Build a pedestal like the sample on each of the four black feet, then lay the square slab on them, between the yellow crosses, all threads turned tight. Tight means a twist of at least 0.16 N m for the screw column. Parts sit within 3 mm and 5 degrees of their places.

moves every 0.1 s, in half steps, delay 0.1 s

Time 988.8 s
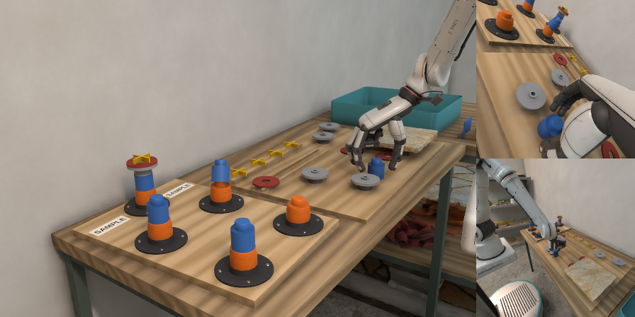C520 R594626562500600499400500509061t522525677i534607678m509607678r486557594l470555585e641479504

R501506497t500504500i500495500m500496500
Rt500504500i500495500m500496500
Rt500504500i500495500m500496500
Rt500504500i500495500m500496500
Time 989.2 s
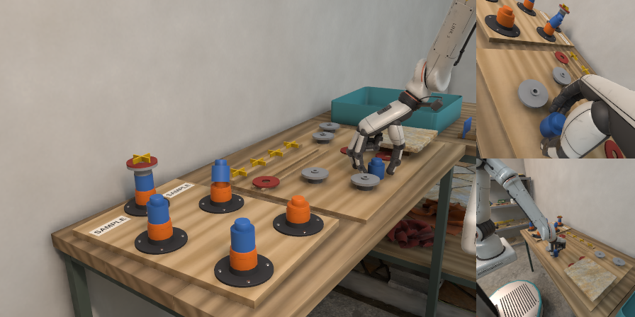C520 R594627562500600499400500509051t522529677i534600678m509602678r486557594l470555585e641479505

Rt500504500i500495500m500496500
Rt499504500i500495500m500496500
Rt499504500i500495500m500496500
Rt500504500i500495500m500496500
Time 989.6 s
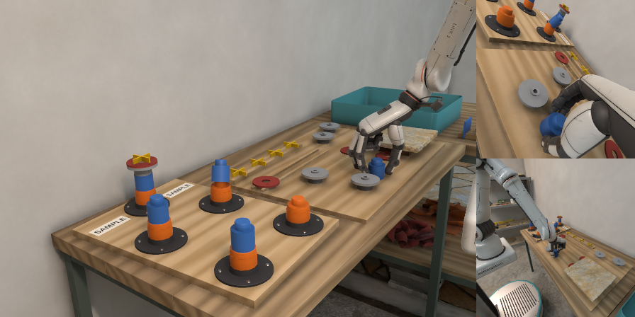C520 R594627562500600499400500509041t521533677i534595678m509597678r486557594l470555585e641479505

Rt500499500i499500500m500496500
Ri500501500m500500501
Rt501506499i499497499m500499500r500500499l500500499
Rt501511498i500494499m500498499r500500496l501501496
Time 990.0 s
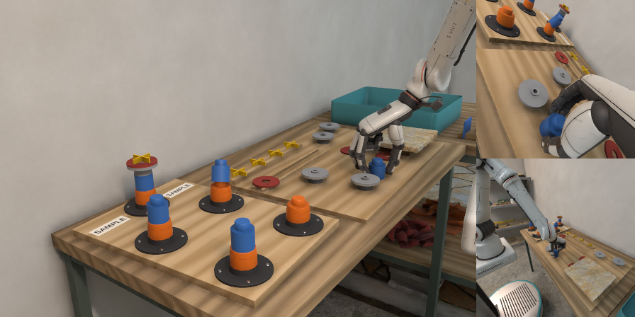C520 R594627562500600499400500509041t521533677i534595678m509596678r486557594l470555585e641479505

Rt501509499
Rt500509499r500500496l502501496
Rm500497499r500500496l501501496
Rr500500496
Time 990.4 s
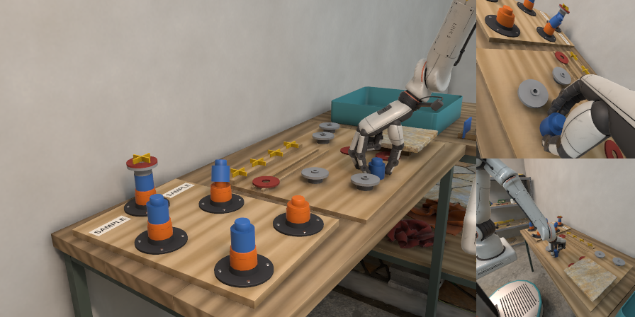C520 R594627562500600499400500509039t521535677i534594678m509596678r486557589l470556580e641479505

Rt501509498r500501496l500500497
Ri499494498r500501496l500501497
hold
Rr500501496l500501497
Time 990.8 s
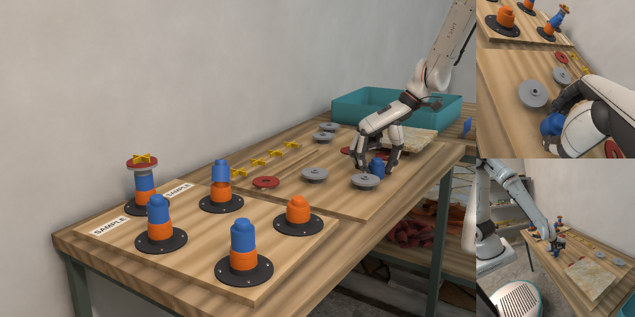C520 R594627562500600499400500509038t521535677i534593678m509596678r486558584l470558576e641479505

R500496500r500501496l500501497
R500476500m500496498
R499454498t502510498r499502498l500501498
R488436488500504500500
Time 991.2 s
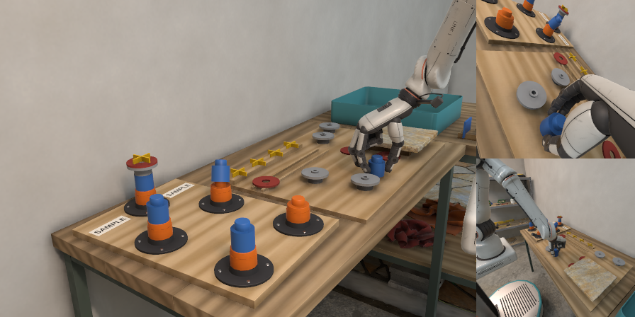C520 R594622562500600500400500509038t521535677i534593678m509595677r486559580l469559573e642477501

R471432478500510500500t502511498r499502499
R451438464500518500500t501512498i499494499m500496499
R432452449500524500500
R422468441500528500500
